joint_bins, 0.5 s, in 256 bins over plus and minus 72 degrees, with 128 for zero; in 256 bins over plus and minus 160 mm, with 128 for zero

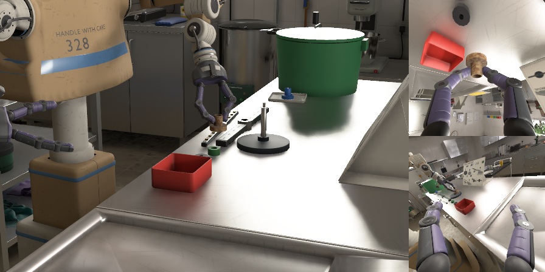R joints -4 69 24 70 -81 54 128, 371 -463 223, 56 82 -14, 75 -57 -34, 126, tips 0 -74 146, 0 74 147. L joints 102 16 -106 104 -53 -17 46, 460 34 133, 42 -35 -84, 64 77 0, 16, tips 0 16 145, 0 -17 146. Torso joints 578. Base. Camera 1250 -1435 585, -47 83 -29, 87 49 0

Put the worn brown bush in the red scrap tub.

128 128 128 128 128 128 128 255 128 128 128 128 128 128 120 93 130 96 127 128 129 3 128 128 128 128 128 128 128 128 128 128
